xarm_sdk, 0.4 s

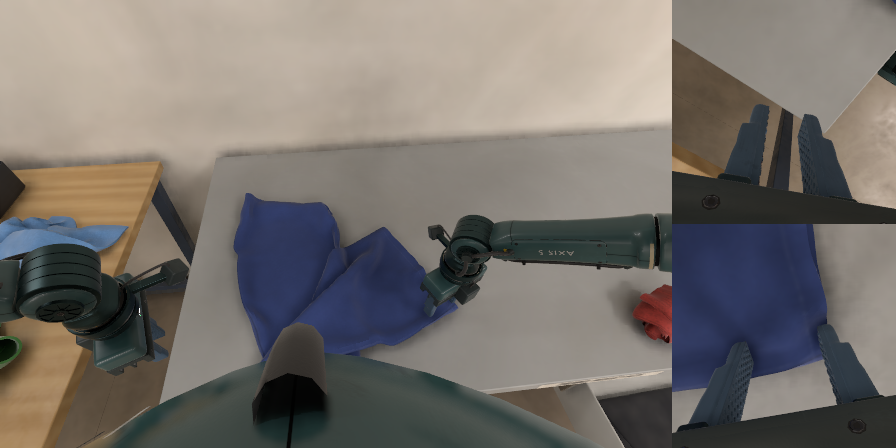R 400 -253 198, 0 0 -100, 42 -91 0, 50. L 319 243 316, 9 -1 -100, -94 -34 -8, 24. Base. Head -6 49. Camera 107 -8 801, 66 -7 -75, -10 -100 0
right.set_servo_cartesian([399.9, -252.6, 197.6, -179.9, 0.0, 24.7])
right.set_gripper_position(385)
left.set_servo_cartesian([318.8, 243.5, 316.4, -175.5, -2.2, -70.1])
left.set_gripper_position(185)
base.move(0.0, 0.0, 0.0)
head.move(-5.7, 48.6)

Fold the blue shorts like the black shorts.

right.set_servo_cartesian([399.9, -252.6, 187.2, -179.7, -0.6, 24.6])
base.move(0.0, -0.1, 0.0)
